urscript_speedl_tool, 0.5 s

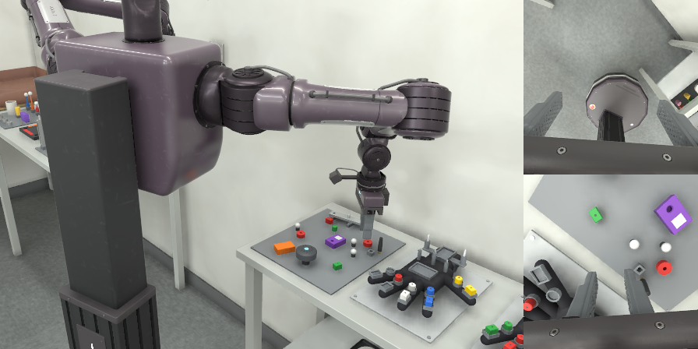R 269 642 1094, 0 100 0, 0 0 100, 30. L -287 432 1441, 0 100 0, 99 0 -13, 110. Base. Camera 747, 0 41 91, 100 -1 0

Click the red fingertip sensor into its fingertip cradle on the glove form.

speedl(in_tool([0.055, 0.218, 0.003, -0.01, 0.00, -0.70]), a=5) # right
rq_move(185) # right
speedl(in_tool([0.001, 0.000, 0.000, 0.00, 0.00, 0.00]), a=5) # left
rq_move(0) # left
set_base([0.000, 0.000, 0.000])
